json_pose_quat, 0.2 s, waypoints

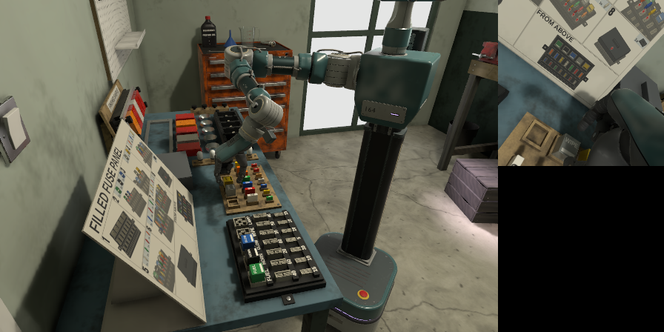R 542 -261 66, 1 -1 -100, 76 -65 1, 22, tips 15 21 124, 15 73 126, 6 44 74, -10 40 66, -22 40 59. Camera 1115 226 556, -70 -51 -51, -59 81 0
{"arm": {"position": [0.542, -0.261, 0.066], "rotation": [0.005, 0.908, 0.419, 0.003], "gripper": 0.022, "thumb": [0.015, 0.021, 0.124], "index": [0.015, 0.073, 0.126], "middle": [0.006, 0.044, 0.074], "ring": [-0.010, 0.040, 0.066], "little": [-0.022, 0.040, 0.059]}}

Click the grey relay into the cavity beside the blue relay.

{"arm": {"position": [0.542, -0.262, 0.056], "little": [-0.021, 0.039, 0.058]}}
